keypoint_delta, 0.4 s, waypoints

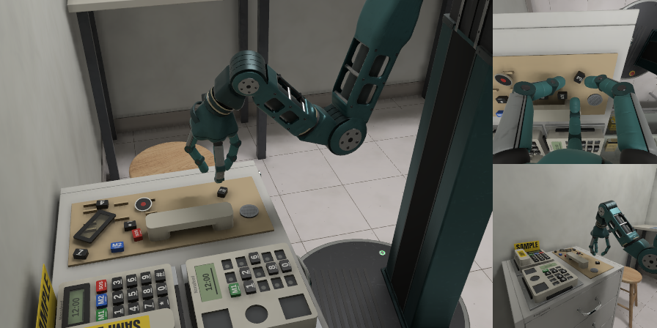R -67 624 850, 0 100 0, 95 0 -30, 36, tips 0 -26 152, 23 13 152, -23 13 152. Base. Camera 696, 0 58 81, 100 0 0

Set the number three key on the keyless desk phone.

R511520496512501496488501504t500507499i493496498m507496498 B500500500
